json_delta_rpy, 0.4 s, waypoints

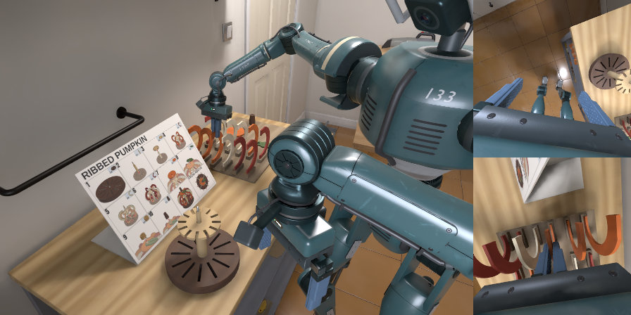R 240 -636 143, 13 8 -99, 53 -85 0, 6. L 477 110 327, 0 0 -100, 0 -100 0, 110. Base. Camera 686 334 719, -41 -73 -54, -87 49 -1

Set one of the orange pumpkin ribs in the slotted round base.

{"right": {"position": {"x": 4.6, "y": 6.4, "z": 56.7}, "rotation": {"roll": -0.5, "pitch": 0.1, "yaw": 2.5}, "grip": 0.00}, "left": {"position": {"x": 0.0, "y": -0.1, "z": 0.0}}, "base": {"forward": -0.1, "left": -0.1, "turn_left": 0.0}}
